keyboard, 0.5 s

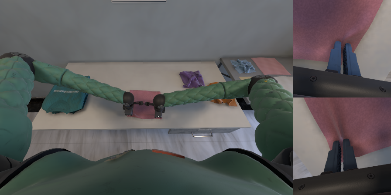R 82 763 339, 0 100 -1, 7 1 100, 6. L -121 762 357, 0 100 0, -8 0 -100, 6. Base. Head 0 56. Camera 1578, 0 83 55, 100 0 0

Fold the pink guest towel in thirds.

R> w3 L> w3
